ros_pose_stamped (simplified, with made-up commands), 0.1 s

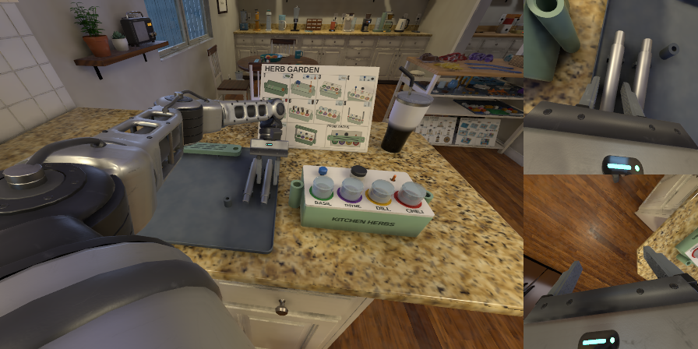R 380 -319 340, 0 0 -100, 0 100 0, 110. L 433 384 25, -44 -36 -82, -63 78 0, 39. Base. Head 46 40. Camera 99 61 438, 53 55 -64, 72 -69 0
right_pose: {position: {x: 0.3799, y: -0.3194, z: 0.3401}, orientation: {x: 0.000, y: 1.000, z: 0.001, w: 0.001}}
right_gripper: {position: 0.1100}
left_pose: {position: {x: 0.4333, y: 0.3839, z: 0.0246}, orientation: {x: 0.319, y: -0.899, z: 0.100, w: 0.282}}
left_gripper: {position: 0.0387}
base: {forward: 0.0000, left: 0.0000, turn_left: 0.000}
head: {pan: 0.804, tilt: 0.698}

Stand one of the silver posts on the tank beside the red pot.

right_pose: {position: {x: 0.3798, y: -0.3195, z: 0.3400}, orientation: {x: 0.000, y: 1.000, z: 0.001, w: 0.001}}
left_pose: {position: {x: 0.4326, y: 0.3848, z: 0.0245}, orientation: {x: 0.319, y: -0.900, z: 0.100, w: 0.281}}
left_gripper: {position: 0.0106}
